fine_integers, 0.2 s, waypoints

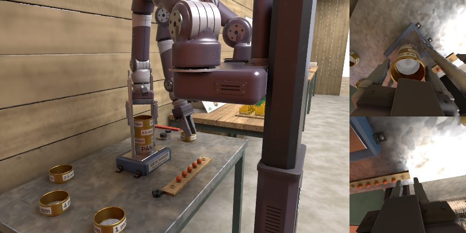R 244 -157 872, -38 1 -93, -1 -100 0, 32. L 380 -1 944, 0 0 -100, -83 -56 0, 94. Base. Camera -226 785 1210, 49 -84 -24, -87 -50 -2
24446,-15737,87195,-30800,191,6037,3213,38019,-60,94353,-27766,14685,90,9379,0,0,0

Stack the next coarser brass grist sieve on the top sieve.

24437,-15725,87216,-30798,190,6035,3213,38009,-120,94768,-27778,14699,73,9400,-20,-5,1
